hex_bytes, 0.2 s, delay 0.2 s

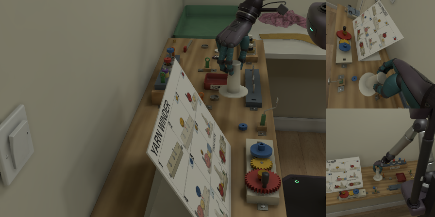R 188 493 1130, 1 100 1, -77 1 -64, 28, tips 17 25 124, 25 69 125, 6 68 125, -10 43 56, -22 42 51. Base. Camera 673, -2 48 88, 100 3 0

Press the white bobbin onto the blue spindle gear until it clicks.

A0195383C80880076CDC2800800800800800800800800800800800800800800800800800800
